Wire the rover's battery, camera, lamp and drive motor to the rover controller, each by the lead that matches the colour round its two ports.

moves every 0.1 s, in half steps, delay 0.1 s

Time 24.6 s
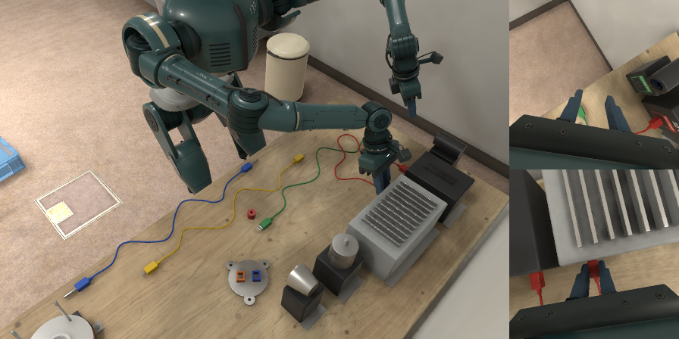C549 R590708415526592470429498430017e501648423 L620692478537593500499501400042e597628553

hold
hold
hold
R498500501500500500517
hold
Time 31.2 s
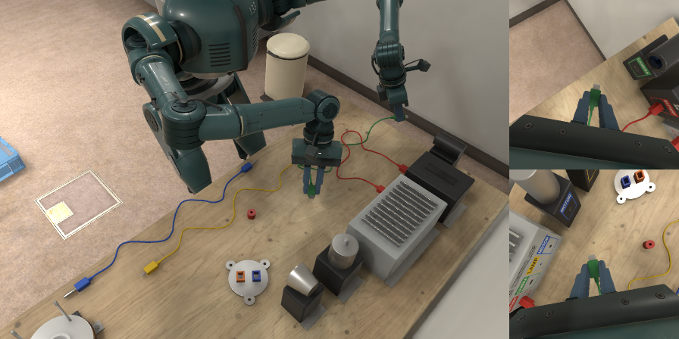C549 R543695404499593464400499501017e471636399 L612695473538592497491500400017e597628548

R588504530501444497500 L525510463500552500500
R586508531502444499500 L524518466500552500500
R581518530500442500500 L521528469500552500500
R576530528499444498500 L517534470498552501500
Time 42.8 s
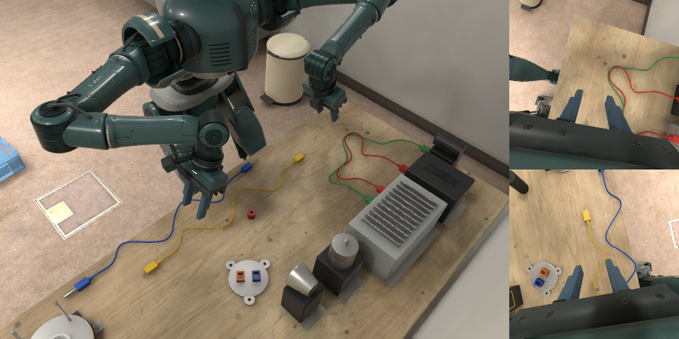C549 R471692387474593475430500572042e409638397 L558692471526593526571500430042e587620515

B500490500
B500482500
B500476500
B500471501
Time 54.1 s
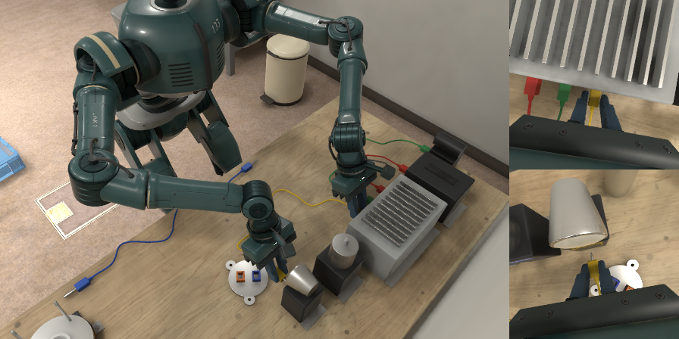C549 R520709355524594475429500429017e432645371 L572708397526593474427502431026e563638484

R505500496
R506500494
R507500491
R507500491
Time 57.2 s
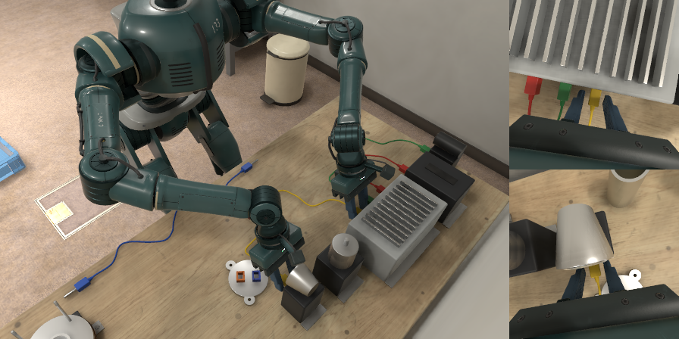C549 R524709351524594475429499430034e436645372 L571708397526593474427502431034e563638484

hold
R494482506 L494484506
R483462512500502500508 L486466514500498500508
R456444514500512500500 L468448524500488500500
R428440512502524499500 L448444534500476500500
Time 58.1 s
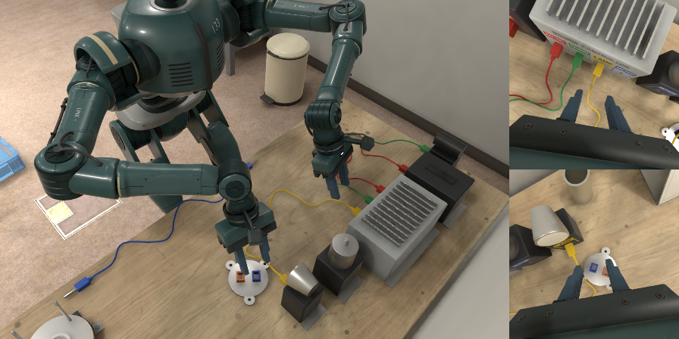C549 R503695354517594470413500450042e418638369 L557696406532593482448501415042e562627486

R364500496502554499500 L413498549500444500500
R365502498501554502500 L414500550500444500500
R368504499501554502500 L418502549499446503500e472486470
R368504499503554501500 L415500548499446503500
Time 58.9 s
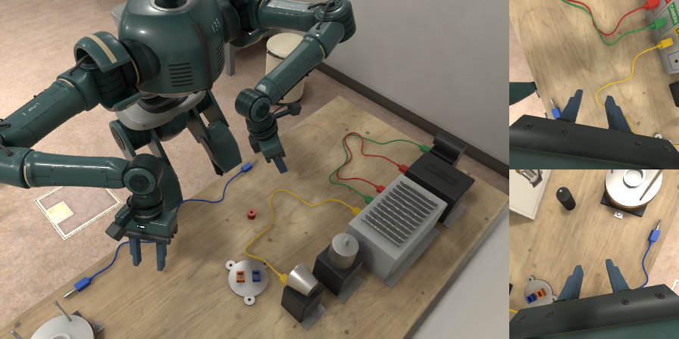C549 R448695353492594466403501525042e377642380 L521695427535593509526500403042e552622475

R368512501501554502500 L416514543499446503500
R377520500501552502500 L426522542500448500500
R401530502502544499500 L440528535500456500500
R434534501500534500500 L459530521501468502500
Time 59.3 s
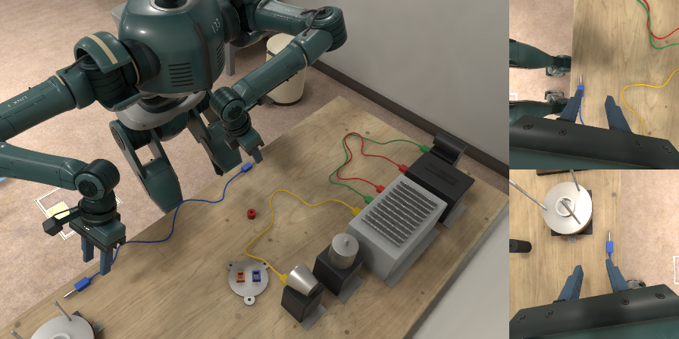C549 R420697353479594472420500560042e360645393 L504698436528594521560500420042e546624469

R468524501501518502500 L480520509501482502500
Re499508504 L494508502
R498500501500500500500
R500500500
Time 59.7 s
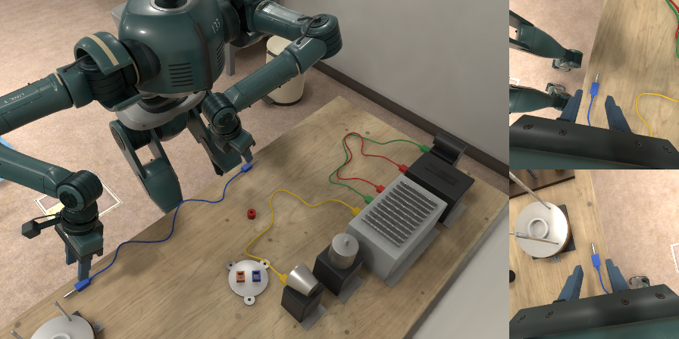C549 R412702353475594476430500572042e356646397 L498702439524594526572500431042e544627466

R500502500500500500492 L502500499498500501492
R500514500 L503514501
R500528500 L505530502500502500500
R497546499500498500500 L506546504500504500500
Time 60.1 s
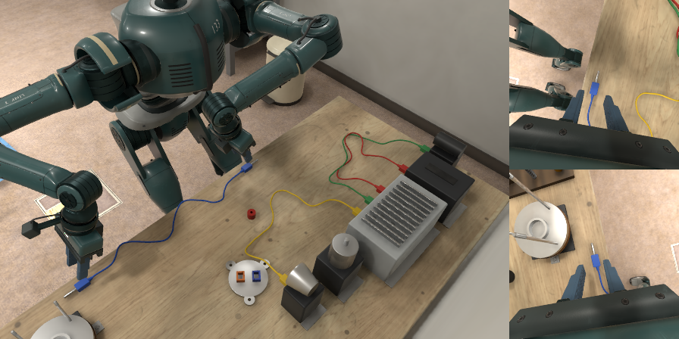C549 R411703354475594476430500572034e356646397 L498703439524594525572500431034e544628467

R497554499 L506552504500504500500
R495550498 L507548508
R494540494 L509540507500502500500e501514497
R494528494 L508530505
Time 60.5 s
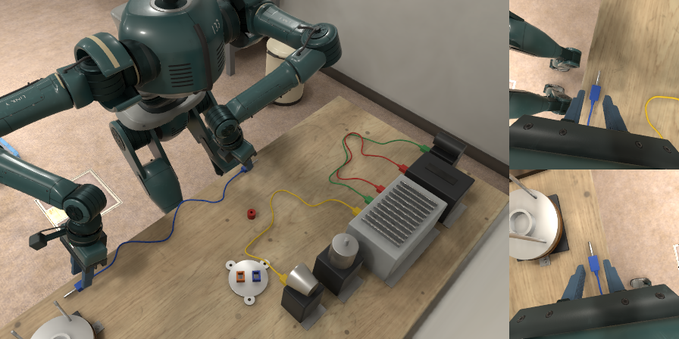C549 R411713353475594476430500571034e357646397 L500713441525594525570500429034e545633466

R496518495 L504520505
R497510497
L500502500
R500500500
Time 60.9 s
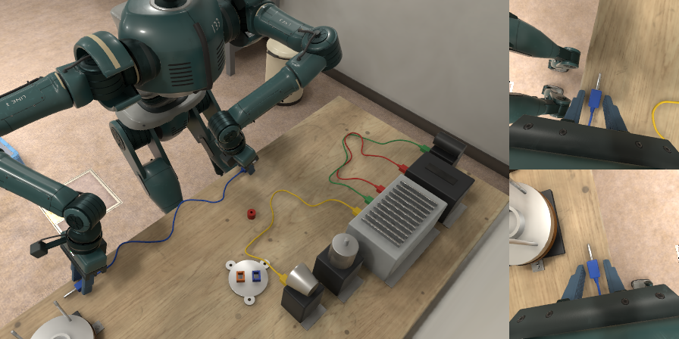C549 R409718352475594476430500571034e357645396 L501717442525594524570500429034e545635466

R500500500500498500466 L500502500500500500466
hold
hold
hold
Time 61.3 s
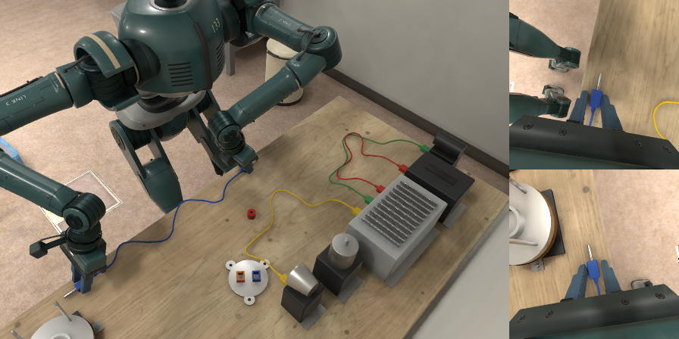C549 R409718352476594475429500571022e357645396 L501717442525594525570500428020e545635465

hold
hold
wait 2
R500484500 L502488499
R503464501e493506511 L502474499
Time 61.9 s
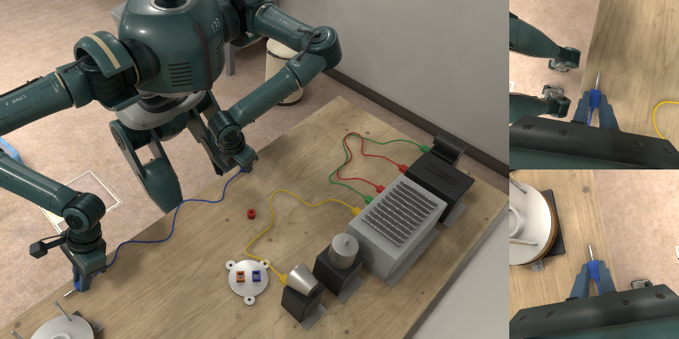C549 R409718352475594475429500571017e357645396 L501717442525594525570500429017e545635465

R510436503500494500500e493508509 L505452496500506500500
R520418503500484500500 L510438492500512500500
R534402505500474500500 L518422485500524500500
R545398507500468500500 L527416480500536500500
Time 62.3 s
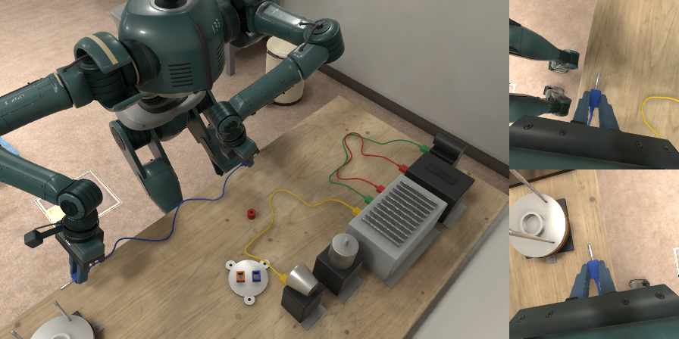C549 R412705353477594474425500566017e356646398 L502708441526594523567500426017e546629468

R564404511501462502500 L533414473500544500500
R579418514501458502500 L538418469500544500500
R597440516500458500500 L544430463500544500500
R609460520500458500500 L550444456500546500500
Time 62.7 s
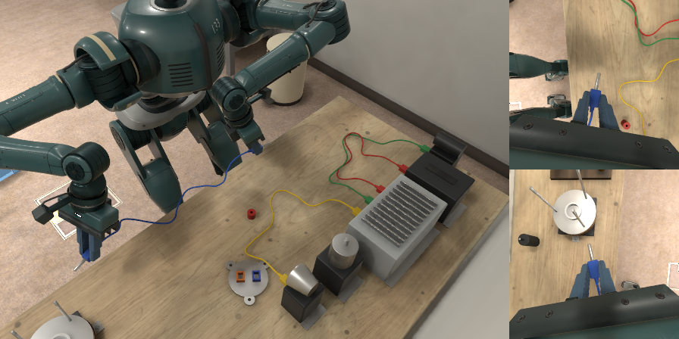C549 R425685355485594469410500544017e361644392 L508691435531594515543500410017e549620473

R614482522500462500500 L559460451502546499500
R616494521502462499500e583472448 L563472445500546500500
R621498522502462499500e585470452 L569482439500546500500
R619498523499464498500e589476459 L573492437499546498500
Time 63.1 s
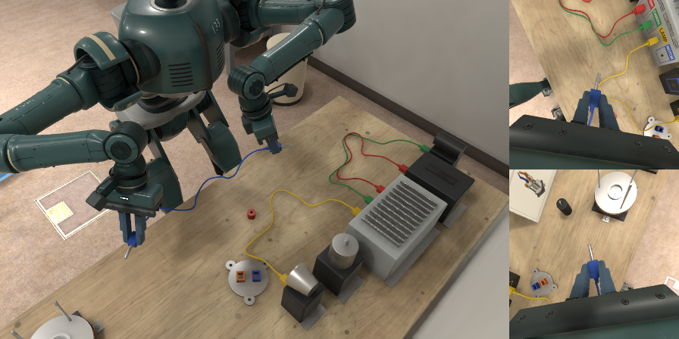C549 R448680359494594467401499516017e377639380 L520681425534594504510501401017e552617478

R619502523499464498500e596480465 L575502437499546498500
R619500523499464498500 L571512438498546501500
R619500523501464497500 L564522443498546501500
R621500522501462497500 L558534449498546501500
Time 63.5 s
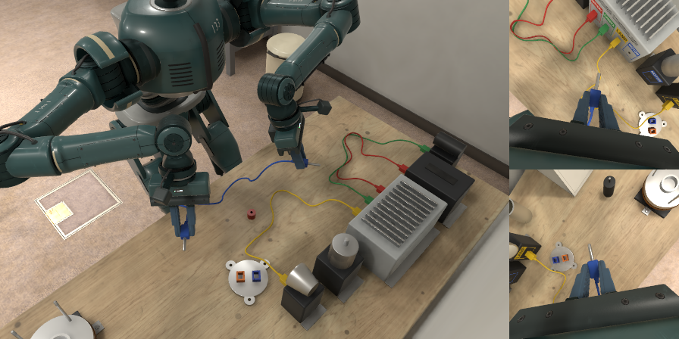C549 R473680364503594466401500490017e397634372 L536681412533594493477500403017e556620480

R619502523500462500500 L548550457500546500500
R617508523500462500500 L538566465500546500500
R613526523499460498500 L528578471498544501500
R603546520499458498500 L521584475498542501500
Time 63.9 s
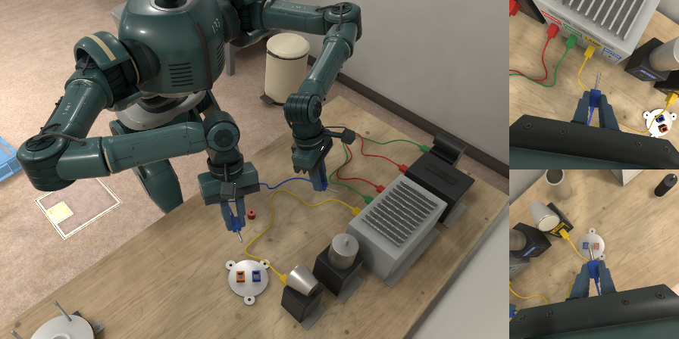C549 R499681369512594469407500463017e418633370 L547691402528594482446500416017e559628481

R580572515499458498500e553526504 L522572477500530500500
R557590509499462498500 L522552477500518500500
R536584506499470498500 L517530481500510500500
R522564503499480498500 L513518484
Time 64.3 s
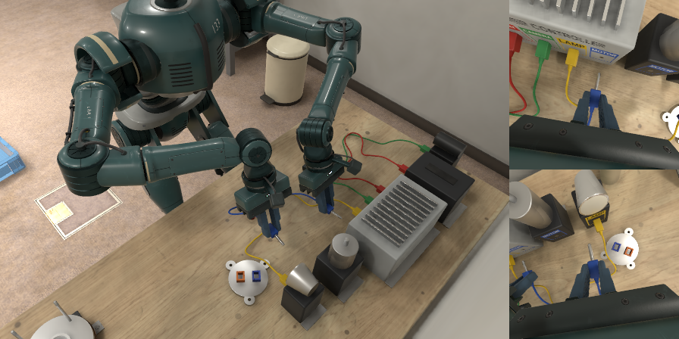C549 R517695373521594474422500437017e431638371 L551706397523594476429500430017e560638481

R509536501500490500500
R502514499500496500500
hold
hold
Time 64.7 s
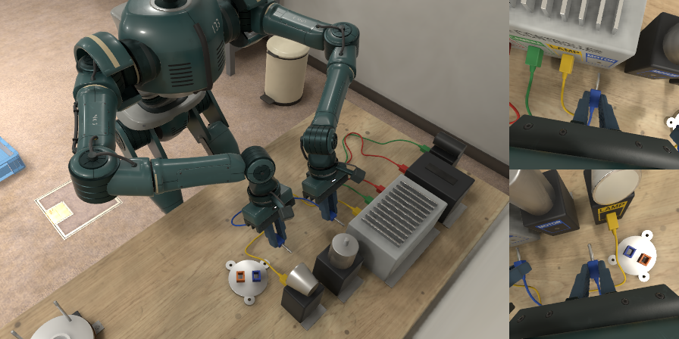C549 R520704373524594477429501430017e433643371 L553708395523594476427500431017e560639480

hold
hold
R497498499
hold
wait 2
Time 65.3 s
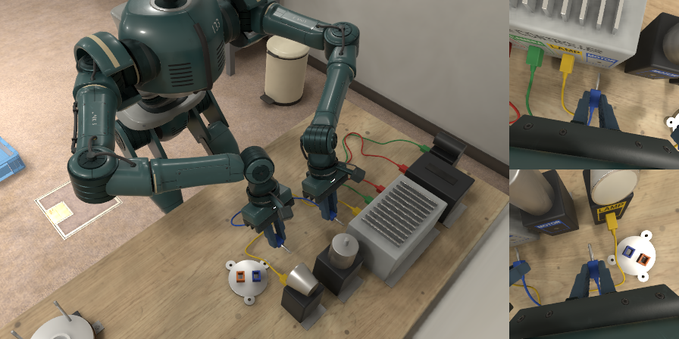C549 R519703373524594477429501430017e433643371 L553708395523594476427500431017e560639480

L504500499
L508500497
L509502495499500498500
L509502495
L511500494
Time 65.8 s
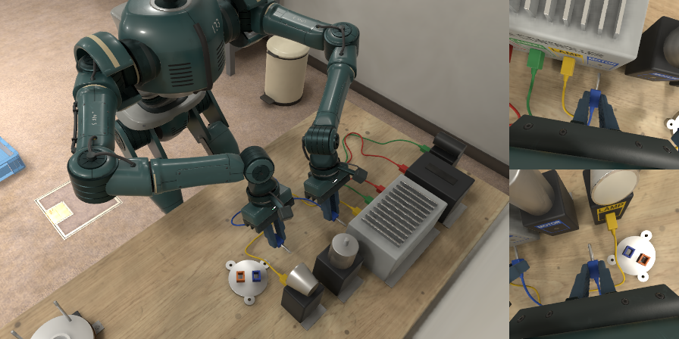C549 R519703373524594477429501430017e433643371 L554708395523594476428500431017e560640480

L511500494
L508500493
L508500493
L507500491
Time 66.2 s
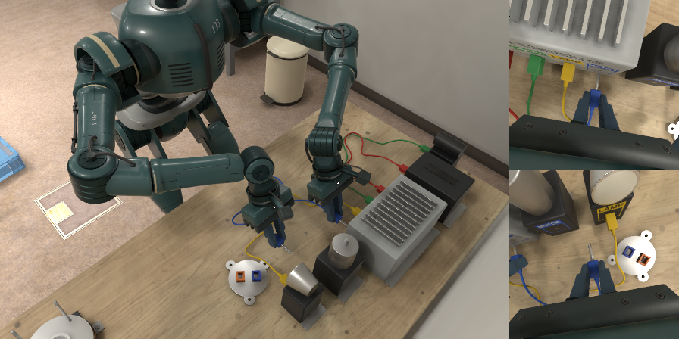C549 R519703373524594477429501430017e433643371 L556708393524594476427500431017e559640479

L507500491
L507500491497500499500
L510500492
L510500492
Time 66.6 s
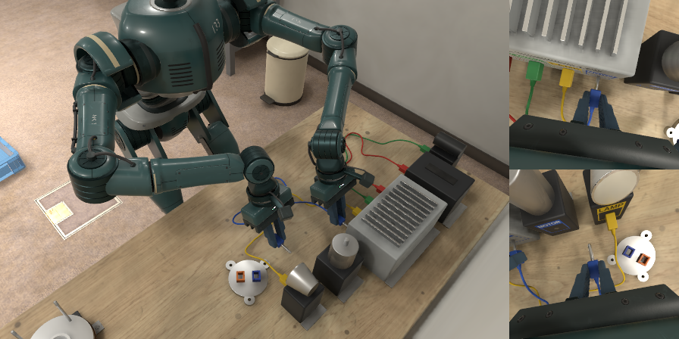C549 R519703373524594477429501430017e433643371 L558708391524594475427500431017e558641478

L507500491
L509500490
L511500490499500498500
L511500490
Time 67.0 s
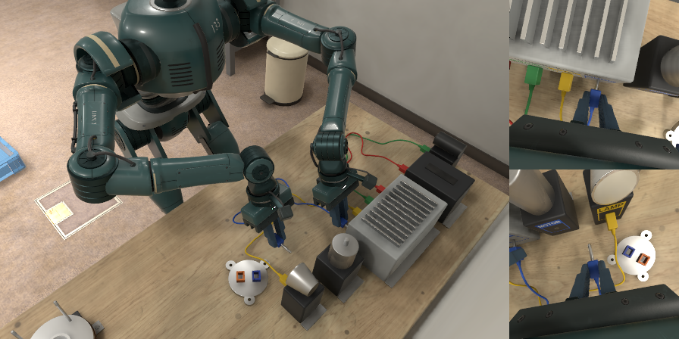C549 R519703373524594477429501430017e433643371 L559708390524594475428500431017e558641477

L511500490
L512500487
L516502486
L517502483
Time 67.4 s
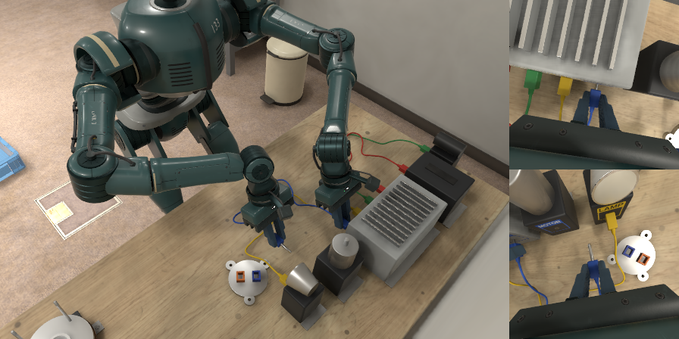C549 R519703373524594476429501430017e433643371 L560708389524594476428500431017e557642476

L516502486
L514502486
L514502486
L517502483
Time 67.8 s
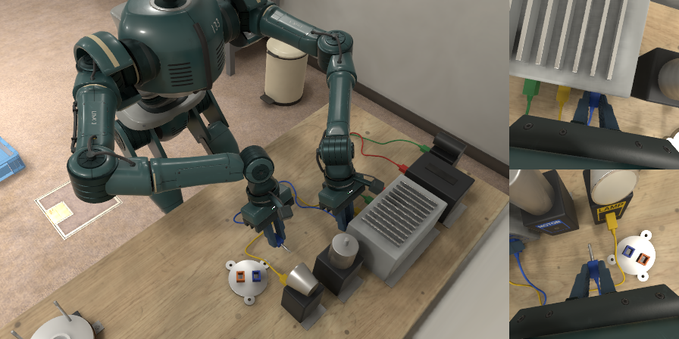C549 R519703373524594476429501430017e433643371 L562708387524594476427500431017e556642474

L520502480
L525502476
L503504497500500500500
L503502497495500498500
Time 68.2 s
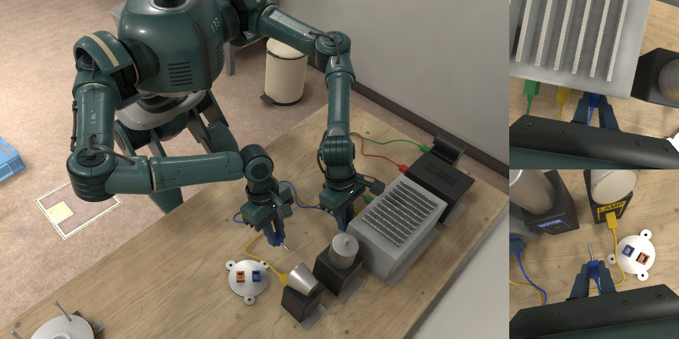C549 R519703374524594476429501430017e433643371 L562708387523595478428501431017e554643473

hold
hold
hold
hold
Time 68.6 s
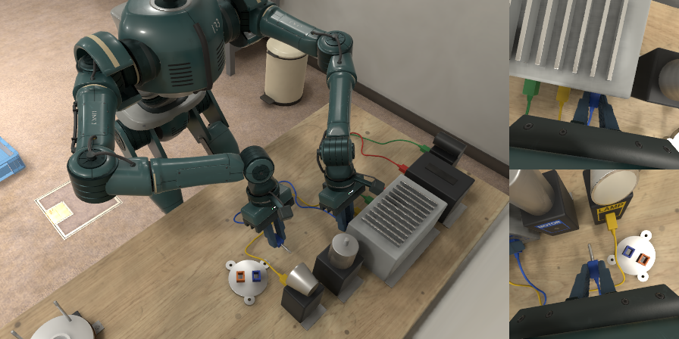C549 R519703373524594477429501430017e433643371 L562708387523594476428501431017e555642474

L501500497495500498500
L500500500
L498500501
hold
hold
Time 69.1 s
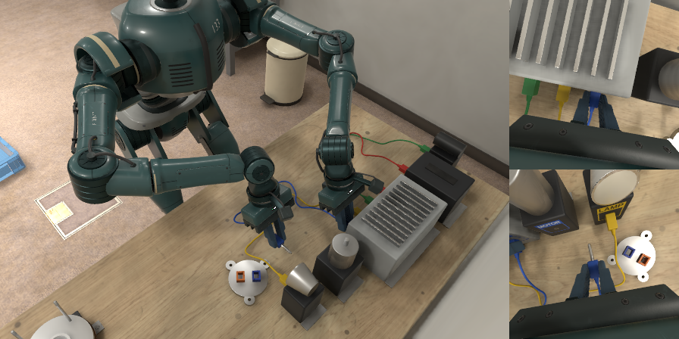C549 R519703373524594477429501430017e433643371 L562708387524594475428500431017e556642475

L498500501499500498517
hold
hold
L502500499500500500500
hold
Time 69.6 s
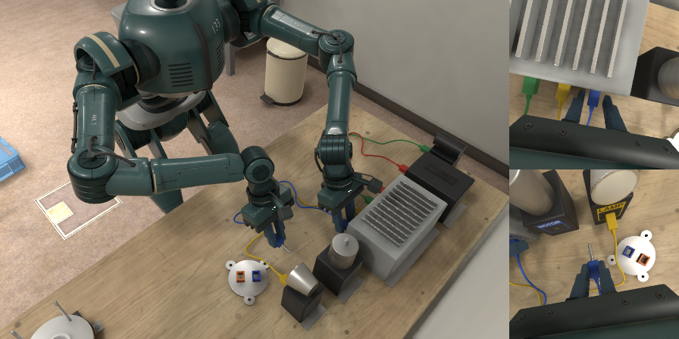C549 R519703373524594477429501430017e433643371 L562708387525593474428500431034e556642475

hold
hold
hold
L494482506
L489464517500500500508
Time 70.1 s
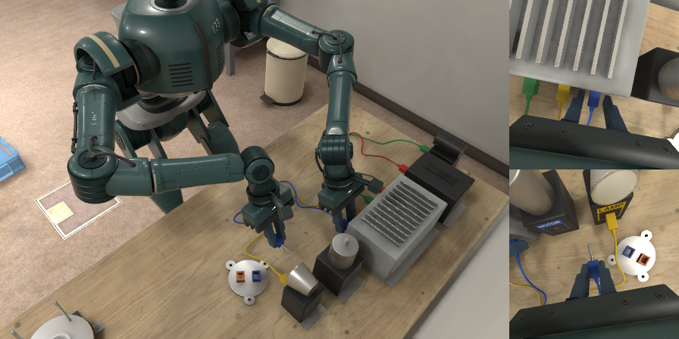C549 R519703373524594477429501430017e433643371 L562708387524594475428500431034e556642475

L490446538500494500500
R503500501 L495442563500488500500
R509502507 L506454592500480500500
R521502516 L515472612500474500500
